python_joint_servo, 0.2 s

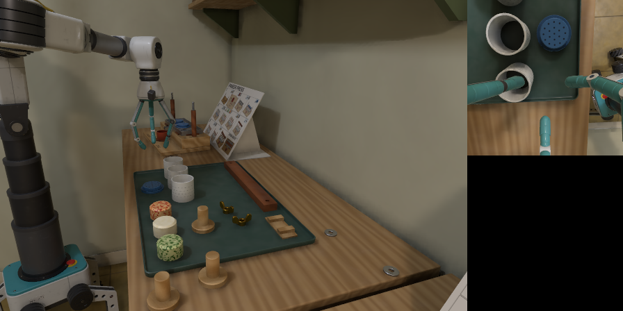R joints 74 99 -82 137 85 -82 -88, 335 -446 129, 0 1 -100, -61 80 1, 63, tips 0 -38 200, 33 18 199, -33 19 199. Torso joints 431. Base. Camera -89 -1382 426, 60 74 -32, 78 -63 1
arm.servo_j([1.284, 1.724, -1.430, 2.398, 1.490, -1.433, -1.539])
arm.gripper.move(0.063)
arm.move_thumb(0.000, -0.038, 0.200)
arm.move_index(0.033, 0.018, 0.199)
arm.move_middle(-0.033, 0.019, 0.199)
torso.move(0.431)
base.move(0.000, 0.000, 0.000)

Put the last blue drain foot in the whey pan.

arm.servo_j([1.244, 1.852, -1.503, 2.365, 1.447, -1.330, -1.689])
